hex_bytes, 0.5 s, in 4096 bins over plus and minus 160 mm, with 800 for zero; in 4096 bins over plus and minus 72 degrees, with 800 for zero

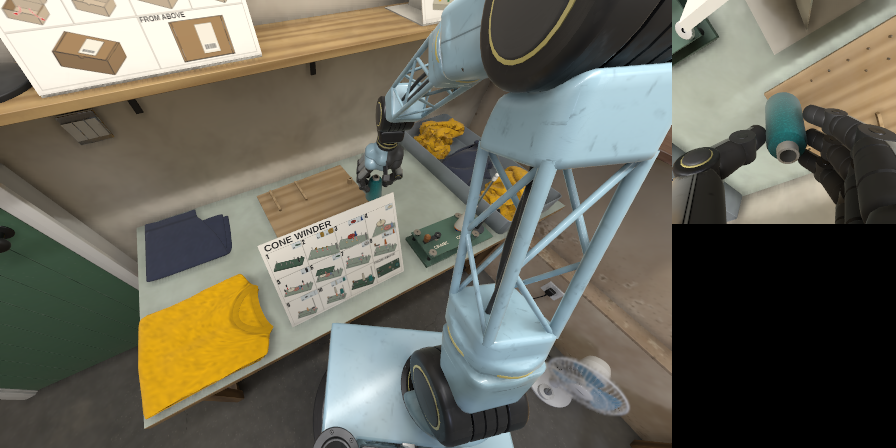R 139 606 628, -2 98 17, -100 -3 8, 43, tips 0 -32 176, 30 30 178, 0 34 178, -30 29 177. Base. Camera 1596, 0 81 59, 100 0 0

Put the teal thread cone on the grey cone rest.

6DD2546E57E3803769D228008197FE8007ED8008007F38008007F2801800800800
